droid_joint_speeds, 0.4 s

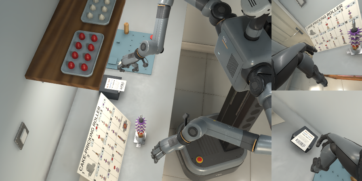R joints 79 78 -116 120 27 -53 116, 549 -275 929, 0 1 -100, 92 -38 0, 25, tips 17 18 107, 26 74 109, 6 44 75, -13 40 67. L joints 21 93 -35 131 50 -54 61, 530 300 1050, 1 0 -100, -100 0 -1, 96, tips 17 13 122, 29 -106 123, 6 -107 125, -18 -107 121. Torso joints 737. Base. Camera 841 835 2437, -16 -53 -83, -96 28 1

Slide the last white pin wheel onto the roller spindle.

[-0.32, 0.31, 0.01, -0.37, -0.35, 0.66, -0.17, 0.74, 0.000, 0.000, 0.000, 0.000, 0.000, 0.000, 0.000, 0.000, 0.000, 0.000, 0.000, 0.000, 0.00, 0.00, 0.00, 0.00, 0.00, 0.00, 0.00, 0.00, 0.000, 0.000, 0.000, 0.000, 0.000, 0.000, 0.000, 0.000, 0.000, 0.000, 0.000, 0.000, 0.000, 0.000, 0.000, 0.000]
